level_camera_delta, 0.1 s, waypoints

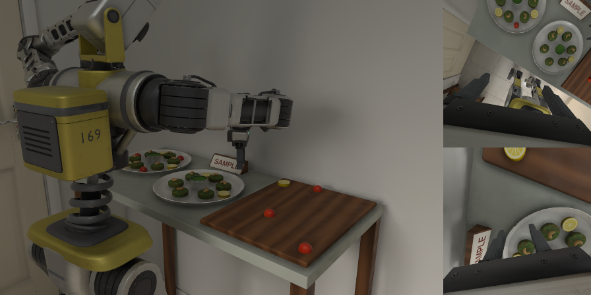R 64 391 1197, 0 100 0, -15 0 -99, 49. L -339 131 1090, 6 99 13, 92 0 -39, 110. Base. Camera 462, 0 27 96, 100 0 0

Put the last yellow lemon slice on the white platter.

R570500474499505500500 L500500500 B500500500
